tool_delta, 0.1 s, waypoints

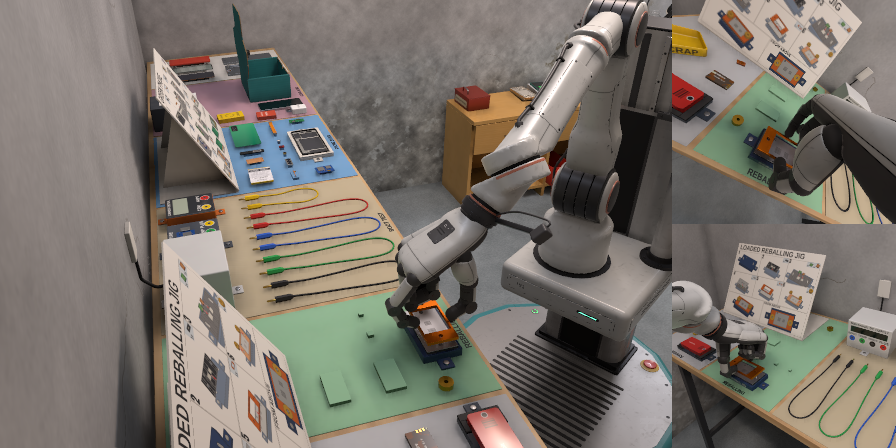R 133 683 777, 0 100 -3, -97 -1 -25, 28, tips 23 33 156, 24 100 158, 9 64 90, -14 61 80, -31 59 73. Base. Camera 721, -2 53 85, 100 4 0

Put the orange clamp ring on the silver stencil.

R499500501500500500484t501515495i502486495m500500500r500500500l501500500 B500500500
